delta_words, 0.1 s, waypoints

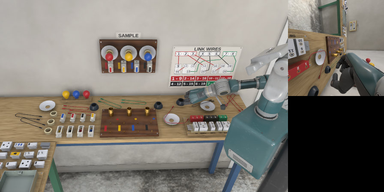R 286 931 1118, -34 73 59, -88 -2 -48, 7, tips 17 31 106, 18 63 108, 6 44 74, -10 40 66, -22 39 59. Base. Camera 1916, 2 63 78, 100 -3 0

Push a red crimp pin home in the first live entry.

R left 5 up 2 away 11 tipnear 4 cw 21 tipright 1 close 1t499499500i501501500m500500500r500500500l500500500 B500500500
